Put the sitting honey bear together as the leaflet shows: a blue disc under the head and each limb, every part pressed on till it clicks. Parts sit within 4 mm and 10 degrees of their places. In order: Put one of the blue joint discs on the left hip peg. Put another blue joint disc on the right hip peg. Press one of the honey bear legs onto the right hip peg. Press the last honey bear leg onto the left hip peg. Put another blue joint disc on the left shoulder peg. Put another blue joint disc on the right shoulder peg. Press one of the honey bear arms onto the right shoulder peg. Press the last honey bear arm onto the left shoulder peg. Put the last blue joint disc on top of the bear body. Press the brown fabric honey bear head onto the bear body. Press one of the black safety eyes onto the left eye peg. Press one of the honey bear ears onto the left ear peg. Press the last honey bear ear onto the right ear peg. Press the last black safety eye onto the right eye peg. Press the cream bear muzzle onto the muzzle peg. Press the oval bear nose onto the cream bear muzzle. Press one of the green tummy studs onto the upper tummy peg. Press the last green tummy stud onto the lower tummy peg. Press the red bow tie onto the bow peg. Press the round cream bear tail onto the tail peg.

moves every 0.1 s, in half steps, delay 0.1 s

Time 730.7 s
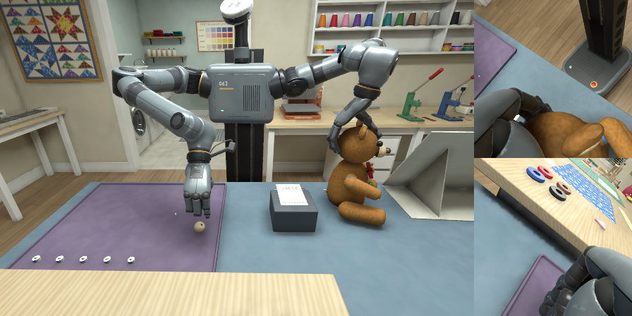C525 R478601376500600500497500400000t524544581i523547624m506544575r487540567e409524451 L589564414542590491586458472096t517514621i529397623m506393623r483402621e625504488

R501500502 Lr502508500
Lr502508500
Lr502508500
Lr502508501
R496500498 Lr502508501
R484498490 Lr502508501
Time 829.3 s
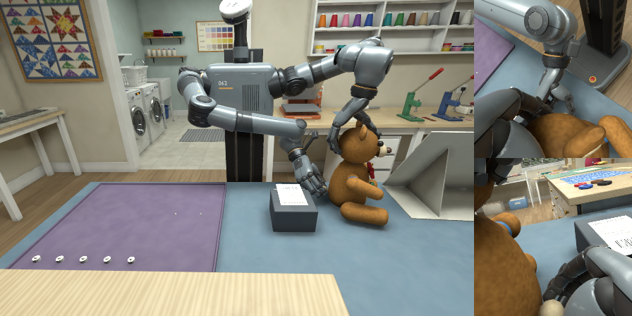C525 R573610419565570471458501409021t516526623i525564624m506564623r486543556e471547444 L589564414544589489585454474096t519515621i529398624m506395624r483404622e625504488

R503502497502496499500
R499504498 L501528502
R499504498
hold
L500528503
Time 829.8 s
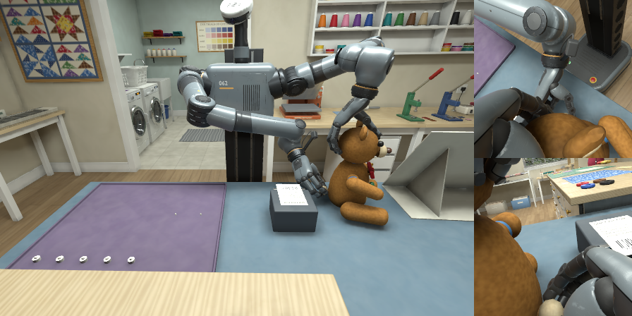C525 R573610419566570472460501409022t517526623i525564624m506564623r486543556e470547443 L589564414544589489585455474096t519515621i529398624m506395624r483404622e625503488

hold
Rt502526491i499488496m500488495
Rt500510498i500495499m500495499 L501522502
Rt500499500i500501500m500501500 L503514503
Rt500499500i500501500m500501500 L504508502
R497502500t500499500i500502500m500502500 L503502503
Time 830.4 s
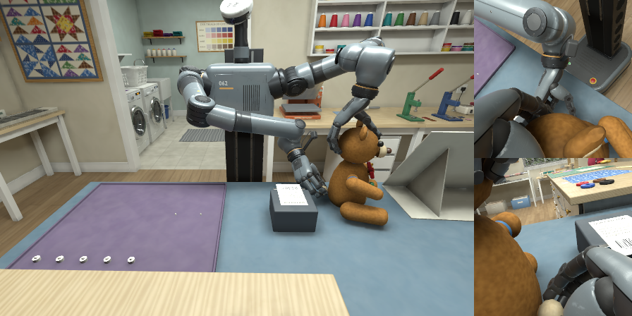C525 R573610419566570472460502409025t517524623i525565624m506565624r486543556e470547443 L589564414544589489585455473096t519514621i529398624m506395624r483403622e625504488

R480492507t500499500i500502500m500502500e489474491 L501500502
R458478512t500496500i500505500m500505500r500500501e474454482 L500502503
R442458512t500491500i501512500m500511501r500499505e456450479 L500502503
R435442510m500511501r500497506
R436432505r500498507
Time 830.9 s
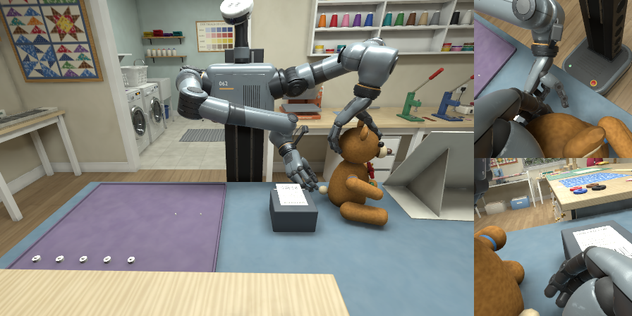C525 R563603422566570473460502408040t517517624i526575624m506572624r487542559e464539440 L590564414542590490586457473096t518514621i529397624m506394624r483402621e625504488

R439430502t500498500m500505500r500499505
R442428502m500502500r500500504
R442428502 L500502503t502452500i497536501
R452440502
R463454500
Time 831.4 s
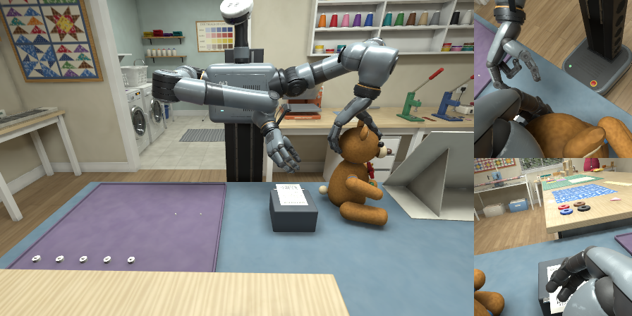C525 R546584422566570472460502409049t517514624i527579624m506579625r487540566e446525438 L590564414542590491586457473096t518514621i529397624m506394624r483402621e625504488

R479474500
R494490500
Lt503452500
hold
hold
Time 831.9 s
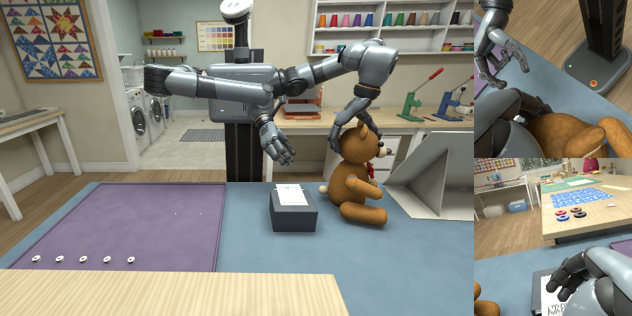C525 R543580422566570473460502408049t517514624i527579624m506579625r487540566e440521439 L590564414542590491586457473096t518513621i529397624m506394624r483402621e625504488

hold
R498500501
R498498504
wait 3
L500506503
L500514503
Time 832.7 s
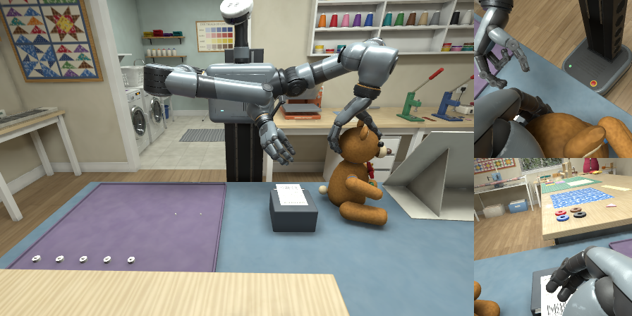C525 R542579423566570473460502408049t517514624i527579624m506579625r487540566e440520439 L590564414542590490586457472096t518513621i529397624m506394624r483402621e625504488

L500518503
L501522502
R500502497 Lt500451500i497536501
L501520502
hold
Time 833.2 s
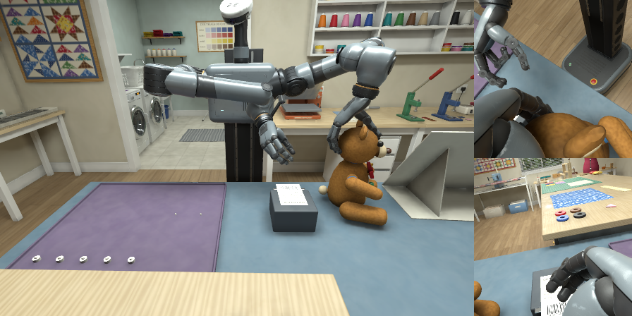C525 R542579423566570472460502408049t517514624i527579624m506579625r487540566e440520439 L589564414543590489586456473096t519514621i529398624m506394624r483403621e625504488

hold
hold
L501518502504500502500
L500518503502500499500
L498520504500500497500
L498518504500500497500
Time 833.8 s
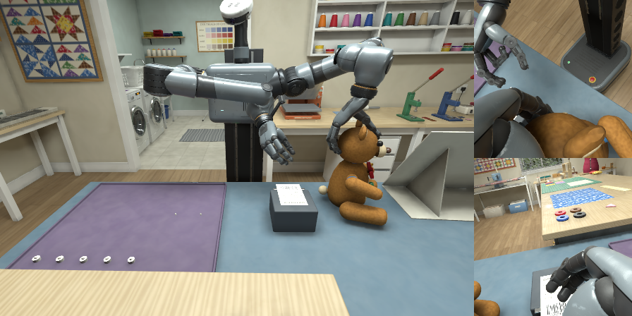C525 R542579423566570472460502408049t517514624i527579624m506579625r487540566e440521439 L589564414545588488584453474096t519514621i529397624m506394624r483403621e625504488

hold
hold
hold
L503508503
L504500502
L503498500
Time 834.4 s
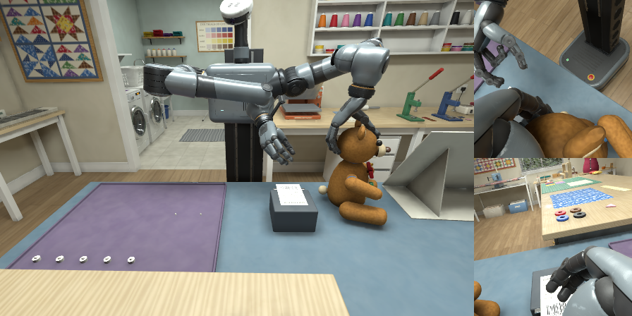C525 R542579423566570472460502408049t517514624i527579624m506579625r487540566e440521439 L589564415546588488584452474096t518514621i529397624m506394624r483403621e625505489

hold
hold
L498494501500500500500
hold
hold
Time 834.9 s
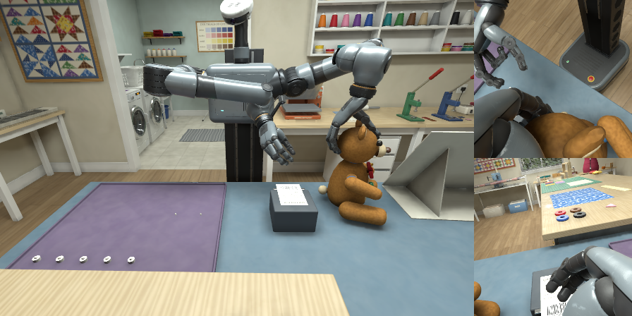C525 R542579423566570473460502409049t517514624i527579624m506579625r487540566e440520439 L589564415546588488584453473096t518513622i529397624m506394624r483402621e625505489

hold
L498500501t501459502i497531502m500522501r500506501
Lt500483504i499513503m500509501r500503500
Lt500501500i500499500m500499500r500499500
hold
Lt500500499i500498500m500498500r500497500
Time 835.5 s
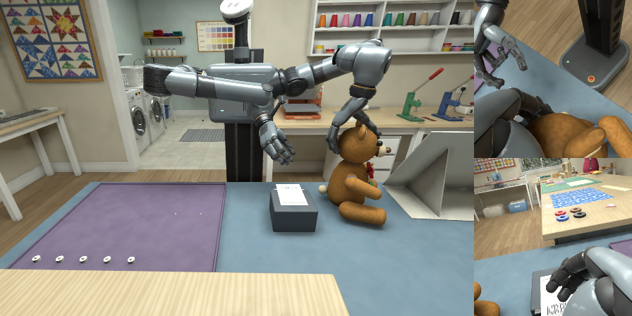C525 R542579423566570473460502408049t517514624i527579624m506579625r487540566e440520439 L589564415545588488584453473096t518515621i529397624m506393624r483402621e625505489

Lt500501499i500498500m500498500r500497500
Lt500504497i500497499m500496498r500495500
Lt499511495i501489493m500491495r499485495
Lt499514493i502483488m500488491r498481491
Lt499515490i502481484m500486490r498482489
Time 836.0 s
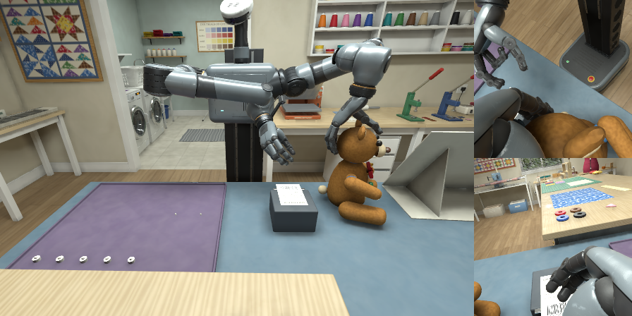C525 R542579423566570473460502408049t517514624i527579624m506579625r487540566e440520439 L589564415546588488584453473096t517523617i530387620m506385620r482390619e625505489

Lt500508493i501490492m500491493r499489492
Lt500502496i500498498r499494495
hold
hold
Li500501501
hold
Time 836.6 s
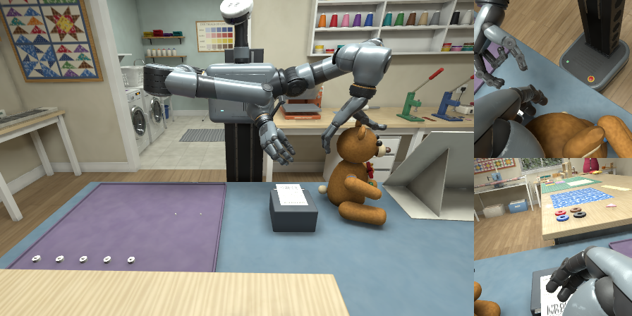C525 R542579423566570473460502408049t517514624i527579624m506579625r487540566e440520439 L589564415546588488584453473096t517532609i531375610m506374612r480374608e625505489

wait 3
L491484502
L483464504501498502500
L474444506
L468432509503500503500
L475428524
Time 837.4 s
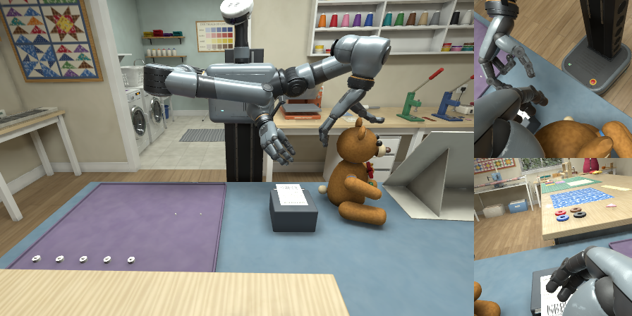C525 R542579423566570473460502408049t517514624i527579624m506579625r487540566e440520439 L586559415545589489585454474096t517532609i531375611m506374612r480374608e625503488

L492434541501500502500
L515450558
L535468570501498502500
L544478573
L544482570e521578540
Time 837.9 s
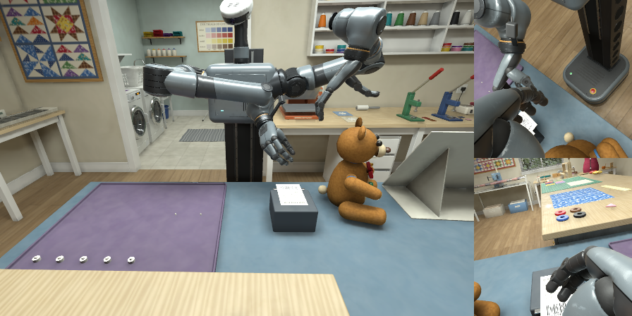C525 R542579423566570473460502408049t517514624i527579624m506579625r487540566e440520439 L586541428543590489586456473096t517532609i531375611m506374612r480374608e629513494

L536486561e511556535
L527490548e504520536
L515494527e501496528
L505498509e499494508
L500500500502500499500
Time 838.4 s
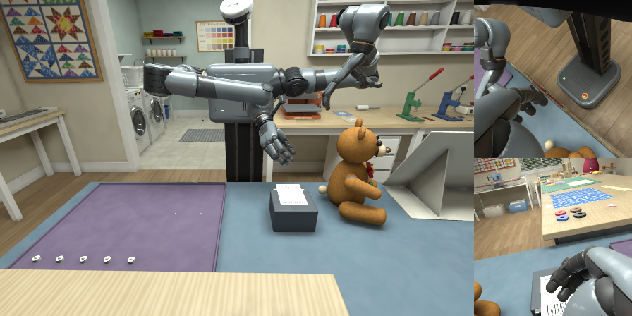C525 R542579423566570473460502408049t517514624i527579624m506579625r487540566e440521439 L595538442543590490586456474096t517532609i531375611m506374612r480374608e632525503

hold
L500500500
hold
hold
L500500500
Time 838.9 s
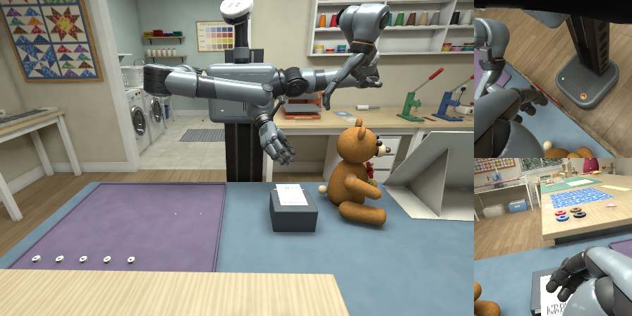C525 R542579423566570473460502408049t517514624i527579624m506579625r487540566e440521439 L595537442543590490586456473096t517532609i531375611m506374612r480374608e632525503

hold
hold
hold
hold
hold
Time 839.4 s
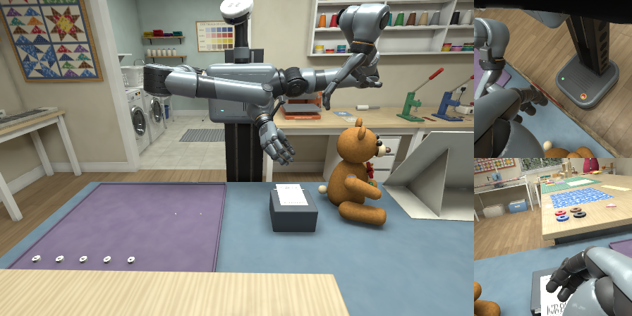C525 R542579423566570473460502408049t517514624i527579624m506579625r487540566e440521439 L595537442543590490586456473096t517532609i531375611m506374612r480374608e632525503

hold
hold
hold
hold
hold
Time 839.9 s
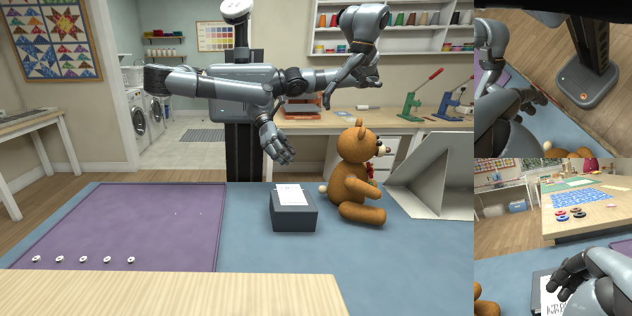C525 R542579423566570473460502408049t517514624i527579624m506579625r487540566e440521439 L595537442543590490586456473096t517532609i531375611m506374612r480374608e632525503

done
